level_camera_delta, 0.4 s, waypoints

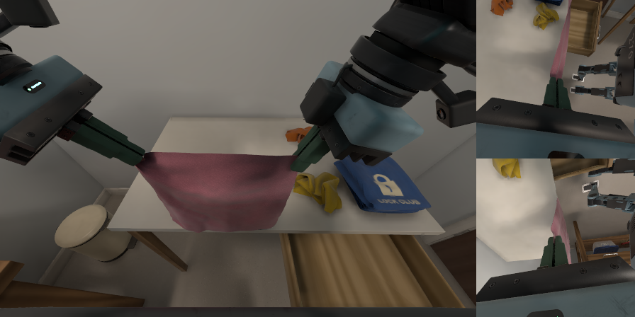R 94 178 166, -26 96 10, -1 10 -100, 2. L -155 162 165, 57 82 8, 1 9 -100, 2. Base. Head 0 46. Camera 1293, 0 72 70, 100 0 0

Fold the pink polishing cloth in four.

R500554489496499500498 L500557487496501500498 B500500500 E500500
